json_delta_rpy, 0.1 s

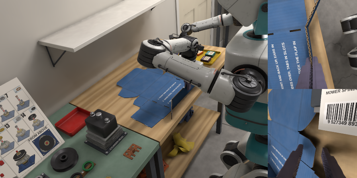R 548 -223 32, 4 67 -74, -7 -74 -67, 45. L 370 -53 63, 10 -9 -99, -99 10 -11, 3. Base. Camera -83 849 761, 56 -61 -56, -79 -59 -15

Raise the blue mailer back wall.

{"right": {"position": {"x": 0.3, "y": 5.4, "z": -0.1}}, "left": {"grip": 0.00}}
